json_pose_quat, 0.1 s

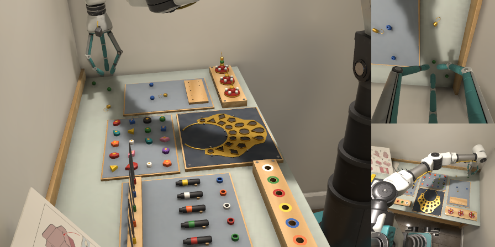R -546 -654 79, -4 2 -100, -58 -81 1, 23, tips 0 -18 199, 16 9 199, -15 8 199. Base. Camera 787 -717 658, -83 21 -53, 27 96 -4
{"arm": {"position": [-0.546, -0.654, 0.079], "rotation": [0.002, -0.952, 0.306, 0.024], "gripper": 0.023, "thumb": [0.000, -0.018, 0.199], "index": [0.016, 0.009, 0.199], "middle": [-0.015, 0.008, 0.199]}, "base": [0.000, 0.000, 0.000]}

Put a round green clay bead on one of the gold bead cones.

{"arm": {"position": [-0.548, -0.656, 0.041], "rotation": [-0.006, -0.952, 0.304, 0.024], "gripper": 0.026, "thumb": [0.000, -0.020, 0.200], "index": [0.017, 0.010, 0.200], "middle": [-0.017, 0.010, 0.200]}}
